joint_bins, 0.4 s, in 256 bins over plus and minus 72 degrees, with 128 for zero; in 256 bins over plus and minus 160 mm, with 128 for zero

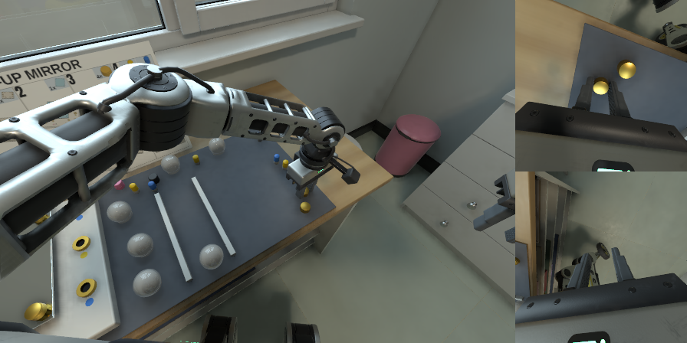R joints 98 94 -104 126 85 -85 55, 301 -384 155, 0 0 -100, -38 -92 0, 36. L joints 80 -10 -112 59 -88 68 111, 442 -91 24, -1 0 -100, -65 76 0, 25. Torso joints 403. Base. Head 5 52. Camera 115 6 509, 61 5 -79, 8 -100 0

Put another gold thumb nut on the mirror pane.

128 128 128 128 128 128 128 83 133 131 130 135 130 131 132 0 128 128 128 128 128 128
